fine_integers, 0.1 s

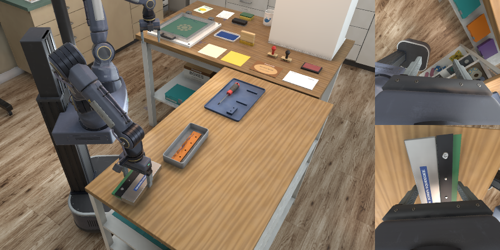R 277 -511 43, 0 -1 -100, -88 48 0, 96. L 293 416 151, 0 1 -100, 99 15 0, 80. Camera 428 -1286 996, 4 75 -66, 100 -4 1
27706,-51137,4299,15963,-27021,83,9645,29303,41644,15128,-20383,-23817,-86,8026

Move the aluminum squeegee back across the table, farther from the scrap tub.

31324,-53333,6141,16291,-26877,118,8700,29274,41656,15108,-20390,-23818,-70,8026
